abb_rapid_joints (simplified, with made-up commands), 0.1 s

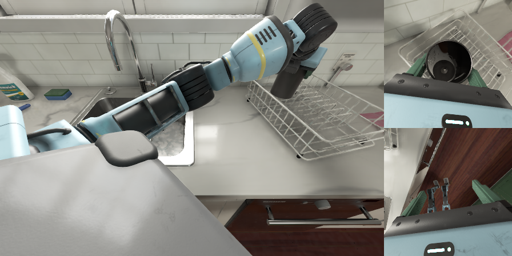R joints 150 46 -91 97 -63 109 -125, 460 -251 1187, 0 0 -100, 0 -100 0, 110. L joints 113 10 -55 53 36 -79 -143, 787 153 1107, 70 7 -71, 8 -100 -1, 83. Torso joints 411. Camera 169 57 1319, 50 50 -71, 71 -71 0
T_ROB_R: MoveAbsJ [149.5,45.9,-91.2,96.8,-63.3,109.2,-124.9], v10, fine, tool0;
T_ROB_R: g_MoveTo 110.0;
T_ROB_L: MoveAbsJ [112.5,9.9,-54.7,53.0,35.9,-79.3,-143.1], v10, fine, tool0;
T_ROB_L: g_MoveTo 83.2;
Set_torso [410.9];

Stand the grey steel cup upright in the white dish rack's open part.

T_ROB_L: MoveAbsJ [108.8,11.2,-55.4,55.5,34.6,-77.3,-141.4], v300, fine, tool0;
T_ROB_L: g_MoveTo 68.5;
